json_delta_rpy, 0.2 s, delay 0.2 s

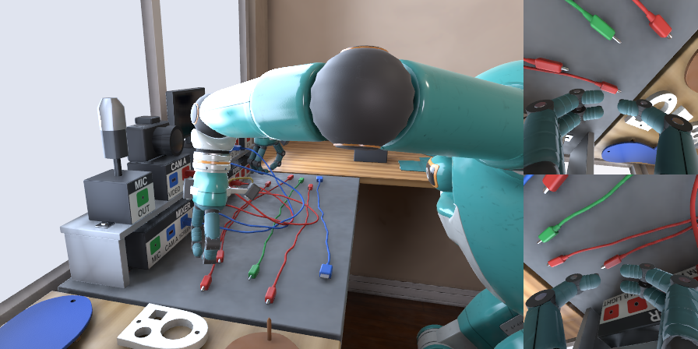R 590 -237 45, 5 -12 -99, 50 86 -8, 24, tips 0 -21 129, 12 20 130, -12 19 130. L 549 319 45, 3 21 -98, -52 84 16, 16, tips 0 17 128, 12 -16 129, -12 -16 130. Base. Camera 308 833 346, 26 -93 -27, -96 -27 -1

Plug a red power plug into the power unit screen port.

{"right": {"rotation": {"roll": 1.2, "pitch": -1.9, "yaw": -17.9}, "grip": 0.12, "thumb": {"thumb_x": 0.0, "thumb_y": -1.0, "thumb_z": 0.5}}, "left": {"position": {"x": -0.1, "y": -0.1, "z": 0.6}, "rotation": {"roll": -1.3, "pitch": -3.9, "yaw": 19.5}, "grip": 0.16}}
